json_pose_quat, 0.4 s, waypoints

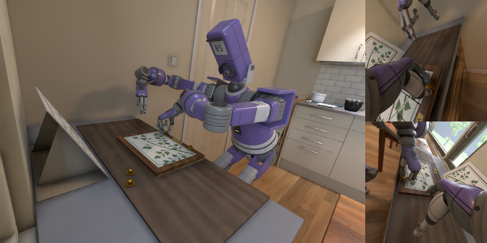R 481 -333 130, 0 0 -100, 36 93 0, 96, tips 15 -11 123, 24 105 124, 6 105 125, -10 40 66. L 415 -168 48, -1 1 -100, -82 57 2, 11, tips 14 -31 125, 24 -58 125, 5 -56 124, -10 -43 56. Base. Camera 838 597 383, -54 -79 -30, -84 54 11
{"right": {"position": [0.481, -0.333, 0.130], "rotation": [0.002, -0.182, -0.983, -0.001], "gripper": 0.096, "thumb": [0.015, -0.011, 0.123], "index": [0.024, 0.105, 0.124], "middle": [0.006, 0.105, 0.125], "ring": [-0.010, 0.040, 0.066]}, "left": {"position": [0.415, -0.168, 0.048], "rotation": [0.004, 0.463, -0.886, -0.007], "gripper": 0.011, "thumb": [0.014, -0.031, 0.125], "index": [0.024, -0.058, 0.125], "middle": [0.005, -0.056, 0.124], "ring": [-0.010, -0.043, 0.056]}, "base": [0.000, 0.000, 0.000]}

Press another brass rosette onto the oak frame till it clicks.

{"right": {"thumb": [0.015, -0.011, 0.124], "index": [0.024, 0.105, 0.125]}, "left": {"gripper": 0.017, "thumb": [0.015, -0.030, 0.124], "index": [0.024, -0.063, 0.125], "middle": [0.005, -0.062, 0.125], "ring": [-0.010, -0.041, 0.060]}}
